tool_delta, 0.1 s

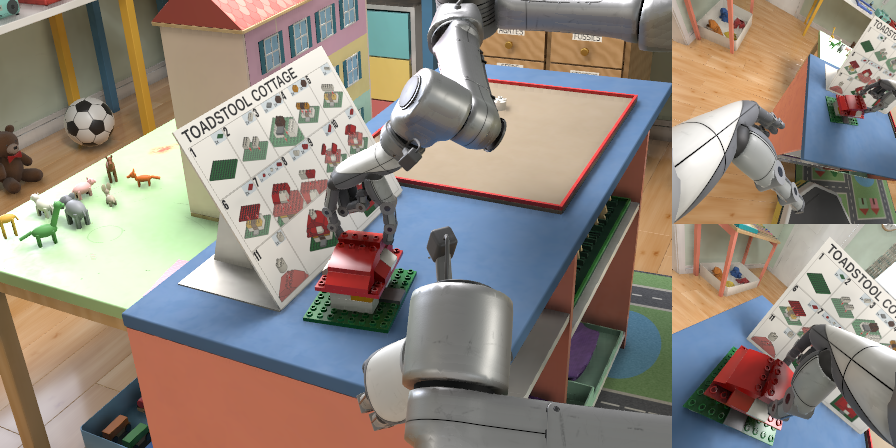R -7 618 1108, 0 100 1, -93 0 37, 40, tips 12 10 134, 16 83 135, 7 48 68, -11 47 60. L 68 540 682, 49 57 66, 84 -50 -19, 104, tips 9 10 133, 25 -112 135, 6 -113 135, -11 -113 131. Base. Camera 716, -3 48 88, 100 7 0

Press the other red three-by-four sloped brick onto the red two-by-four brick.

R500499501500500500485t502533494i503469492m500500500r500499500 L500500500 B500500500
